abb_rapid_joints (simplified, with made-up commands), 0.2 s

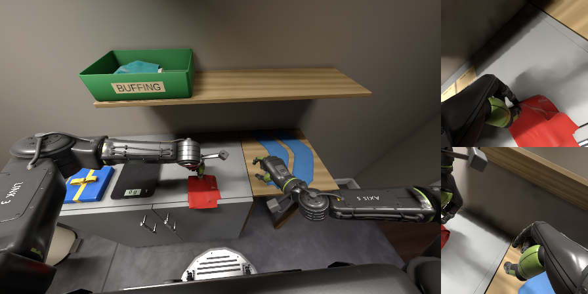R joints 67 71 -113 139 -32 -54 115, 404 -171 900, 50 30 -81, 82 12 55, 19, tips 15 23 125, 15 71 125, 6 44 74, -10 40 66, -21 39 60. L joints 82 27 -102 111 54 -78 91, 423 49 845, -24 1 -97, -97 -1 24, 0, tips 15 -40 122, 17 -55 123, 7 -45 63, -11 -43 56, -22 -42 51. Torso joints 413. Base. Camera 101 -8 1380, 67 -5 -74, -8 -100 0
T_ROB_R: MoveAbsJ [67.4,71.0,-112.8,138.8,-32.5,-54.3,114.7], v10, fine, tool0;
T_ROB_R: g_MoveTo 19.4;
T_ROB_R: Set_thumb [14.9,22.7,124.5];
T_ROB_R: Set_index [14.9,70.7,125.4];
T_ROB_R: Set_middle [6.5,43.5,74.2];
T_ROB_R: Set_ring [-9.9,40.1,66.3];
T_ROB_R: Set_little [-21.3,38.8,59.6];
T_ROB_L: MoveAbsJ [82.1,26.9,-102.4,110.9,54.0,-77.9,91.2], v10, fine, tool0;
T_ROB_L: g_MoveTo 0.0;
T_ROB_L: Set_thumb [15.2,-40.4,122.2];
T_ROB_L: Set_index [17.0,-55.5,123.4];
T_ROB_L: Set_middle [6.7,-45.2,63.1];
T_ROB_L: Set_ring [-10.6,-43.1,55.7];
T_ROB_L: Set_little [-22.4,-41.7,50.6];
Set_torso [412.9];
Set_base [0.0,0.0,0.0];

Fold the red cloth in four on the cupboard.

T_ROB_R: MoveAbsJ [67.5,71.1,-112.8,138.8,-32.4,-54.3,114.7], v10, fine, tool0;
T_ROB_R: g_MoveTo 19.2;
T_ROB_R: Set_thumb [14.8,22.8,124.5];
T_ROB_R: Set_index [14.8,70.5,125.4];
T_ROB_R: Set_middle [6.4,43.5,74.2];
T_ROB_R: Set_ring [-9.9,39.9,65.7];
T_ROB_R: Set_little [-20.7,39.0,59.3];
T_ROB_L: MoveAbsJ [82.4,26.9,-103.3,106.6,54.9,-74.5,88.6], v150, fine, tool0;
T_ROB_L: g_MoveTo 0.1;
T_ROB_L: Set_thumb [16.2,-44.6,120.6];
T_ROB_L: Set_index [17.7,-50.5,121.5];
T_ROB_L: Set_middle [6.7,-45.0,63.2];
T_ROB_L: Set_ring [-10.8,-43.2,55.4];
T_ROB_L: Set_little [-22.1,-41.7,50.7];
Set_base [0.0,0.1,0.0];
